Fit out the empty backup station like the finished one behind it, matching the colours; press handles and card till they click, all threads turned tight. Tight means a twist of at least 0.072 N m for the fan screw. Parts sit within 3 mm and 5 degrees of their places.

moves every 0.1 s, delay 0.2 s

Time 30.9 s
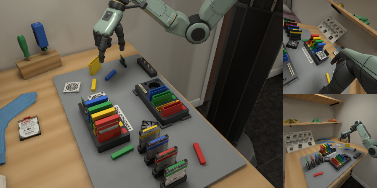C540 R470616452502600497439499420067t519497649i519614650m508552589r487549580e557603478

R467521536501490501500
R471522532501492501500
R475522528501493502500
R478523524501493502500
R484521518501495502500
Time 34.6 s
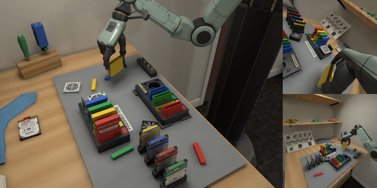C540 R475627452501600503438503422046t520512649i519602650m508552578r487550569e566607476

R547491457501512498500m500501499r499501499
R546493457500511498500
R544495459500511498500
R542497462500510499500
R540501464500510499500
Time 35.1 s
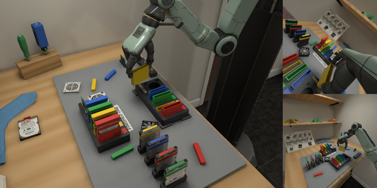C540 R501622428503600504422505438047t520512649i519602650m508554576r486551567e586614468

R537511466500509498500
R530519471500507499500
R517523484500504499500
R506522496
R500513501
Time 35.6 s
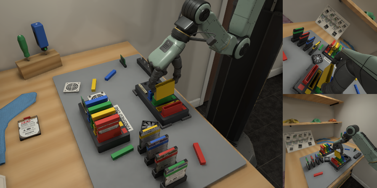C540 R522625409505600504412506453047t520512649i519602650m508554576r486552567e599616467

R499504501499500500500
hold
hold
R500504500
R501508500
